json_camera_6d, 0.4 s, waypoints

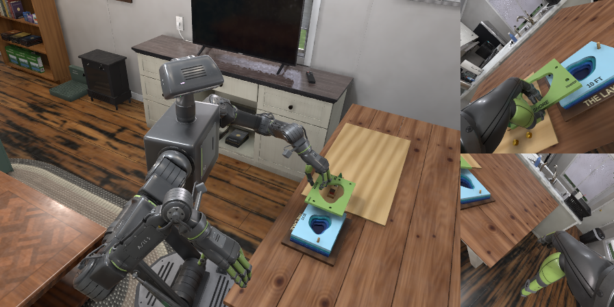R -17 285 878, -3 81 58, 96 18 -20, 96, tips 15 -12 123, 21 106 124, 4 106 125, -13 107 122, -28 104 102. L 333 119 1368, 8 85 53, -86 -21 47, 19, tips 16 -33 123, 23 -67 125, 6 -67 125, -10 -43 56, -22 -42 51. Base. Camera 1829, 2 -81 -58
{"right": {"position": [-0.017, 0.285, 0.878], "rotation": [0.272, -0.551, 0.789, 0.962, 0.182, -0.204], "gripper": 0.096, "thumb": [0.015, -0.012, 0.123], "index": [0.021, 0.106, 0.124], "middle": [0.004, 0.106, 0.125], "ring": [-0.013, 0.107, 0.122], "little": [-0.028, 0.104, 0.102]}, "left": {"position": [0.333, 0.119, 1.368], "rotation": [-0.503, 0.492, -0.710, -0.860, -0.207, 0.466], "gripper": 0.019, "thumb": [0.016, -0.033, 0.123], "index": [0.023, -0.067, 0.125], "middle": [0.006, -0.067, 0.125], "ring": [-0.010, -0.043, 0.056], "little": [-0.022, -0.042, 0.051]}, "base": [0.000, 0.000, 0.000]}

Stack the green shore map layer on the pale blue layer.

{"right": {"position": [-0.017, 0.285, 0.878], "rotation": [0.271, -0.552, 0.789, 0.962, 0.182, -0.204], "gripper": 0.096, "thumb": [0.015, -0.012, 0.123], "index": [0.021, 0.106, 0.124], "middle": [0.004, 0.106, 0.125], "ring": [-0.013, 0.107, 0.122], "little": [-0.028, 0.104, 0.102]}, "left": {"position": [0.301, 0.164, 1.306], "rotation": [-0.507, 0.490, -0.709, -0.858, -0.208, 0.469], "gripper": 0.004, "thumb": [0.016, -0.045, 0.119], "index": [0.023, -0.060, 0.124], "middle": [0.006, -0.058, 0.121], "ring": [-0.010, -0.043, 0.055], "little": [-0.021, -0.041, 0.051]}, "base": [0.000, 0.000, 0.000]}
